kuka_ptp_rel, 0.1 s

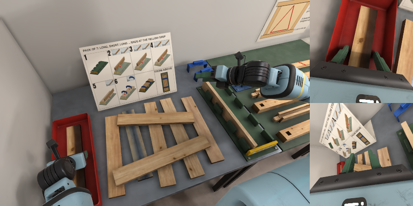R joints 61 20 -60 106 19 -65 -93, 548 17 202, 71 43 -55, 0 -79 -61, 40. L joints 10 46 12 83 57 -54 -18, 460 590 24, 61 0 -79, -1 -100 0, 74. Torso joints 494. Base. Camera 97 390 699, 60 -22 -77, -33 -94 1

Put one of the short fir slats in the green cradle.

L: PTP_REL {A1 -0.52, A2 1.09, A3 0.90, A4 2.27, A5 0.08, A6 -1.71, A7 1.80}
